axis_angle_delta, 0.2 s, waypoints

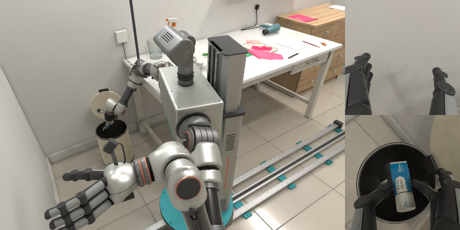R 472 -706 405, 25 -34 -91, -37 -90 24, 36, tips 0 -29 145, 23 78 145, 0 25 147, -23 86 142. L 438 502 1117, 99 8 -7, 6 -96 -27, 126, tips 0 76 145, 23 -74 147, 0 -74 147, -23 -74 147. Base. Camera 275 857 1535, -15 -80 -59, -97 22 -5

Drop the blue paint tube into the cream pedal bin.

right position: 0.1 -0.1 1.3; rotation: -0.77 0.61 0.18 2.7; gripper: 4.2; thumb: 0.0 -0.4 0.0; index: 0.0 0.4 -0.2; middle: 0.0 0.5 0.0; ring: 0.0 0.3 -0.2
left position: 0.0 0.0 0.0
base: 0.0 0.0 0.0
